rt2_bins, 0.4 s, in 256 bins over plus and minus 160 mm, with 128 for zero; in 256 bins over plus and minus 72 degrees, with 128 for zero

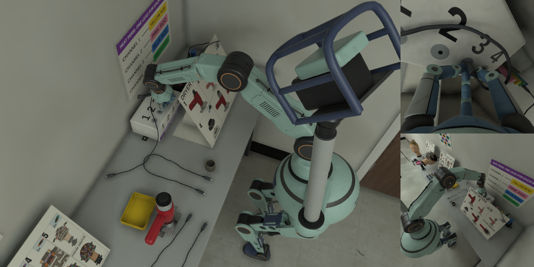R 595 -79 96, 3 -33 -94, 11 -94 33, 1, tips 0 -9 140, -4 11 144, -5 0 142. Base. Camera 53 814 1276, 23 -54 -81, -92 -39 0

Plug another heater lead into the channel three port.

0 126 128 139 128 128 128 175 128 114 132 155 136 134 114 136 134 128 128 128
